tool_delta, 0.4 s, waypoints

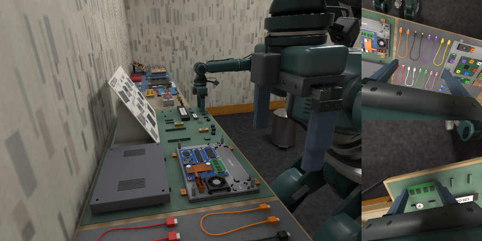R 90 388 1152, 0 100 -1, 16 -1 -99, 67. L 132 141 274, 0 100 0, 15 0 -99, 110. Base. Camera 407, -2 37 93, 100 5 0

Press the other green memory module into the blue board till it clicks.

R496519471500500500495 B500500500
